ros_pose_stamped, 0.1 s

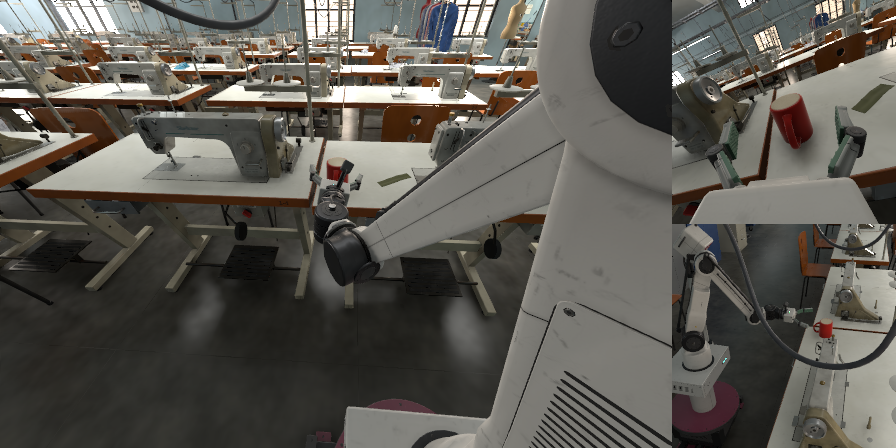R 674 248 867, 100 2 -6, 1 -98 -19, 126. Base. Camera 63 206 1214, 73 5 -68, 7 -100 0
pose: {position: {x: 0.6745, y: 0.2478, z: 0.8666}, orientation: {x: -0.724, y: 0.063, z: -0.683, w: 0.071}}
gripper: {position: 0.1260}
base: {forward: 0.0000, left: 0.0000, turn_left: 0.000}

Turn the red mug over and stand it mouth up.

pose: {position: {x: 0.6810, y: 0.2483, z: 0.8323}, orientation: {x: -0.731, y: 0.002, z: -0.682, w: 0.009}}
